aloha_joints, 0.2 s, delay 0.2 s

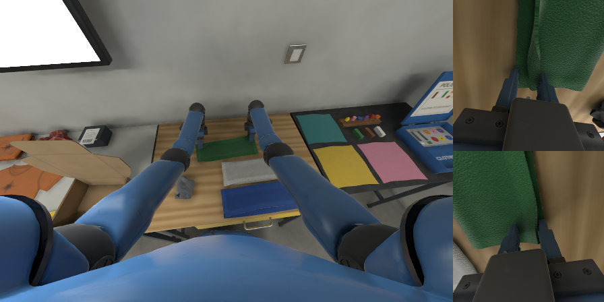R joints -6 51 36 0 -89 -91, 693 -147 828, -2 0 -100, 99 13 -2, 32. L joints -7 48 41 -2 -102 -74, 640 157 826, -21 5 -98, -97 -16 20, 32. Torso joints 638. Base. Head 0 56. Camera 102 0 1552, 56 0 -83, 0 -100 0
[-0.115, 0.834, 0.724, -0.030, -1.773, -1.299, 0.34, -0.112, 0.893, 0.632, 0.000, -1.545, -1.587, 0.34, 0.638, 0.000, 0.000, 0.000, 0.001, 0.977]

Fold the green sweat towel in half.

[-0.117, 0.823, 0.746, -0.036, -1.767, -1.298, 0.34, -0.112, 0.885, 0.649, -0.001, -1.545, -1.587, 0.34, 0.638, 0.000, 0.000, 0.000, 0.001, 0.977]
